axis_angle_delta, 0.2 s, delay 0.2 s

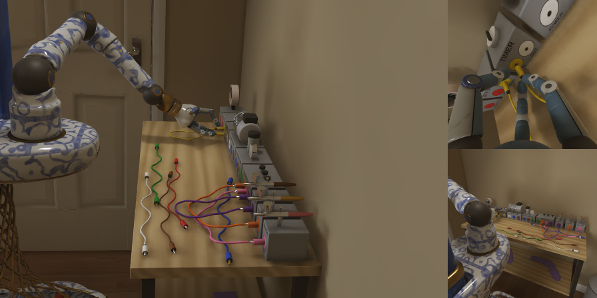R 600 313 43, 84 7 -54, -53 -4 -84, 16, tips 0 -32 146, 7 4 149, -7 4 149. Base. Camera 405 -1501 660, 13 93 -35, 99 -11 6

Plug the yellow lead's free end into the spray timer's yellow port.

position: 0.6 -0.2 0.1; rotation: 0.03 -0.42 0.91 1.1; gripper: 0.1; thumb: 0.0 0.1 0.0; index: -0.8 -0.1 -0.3; middle: 0.8 -0.2 -0.4
base: 0.0 0.0 0.0
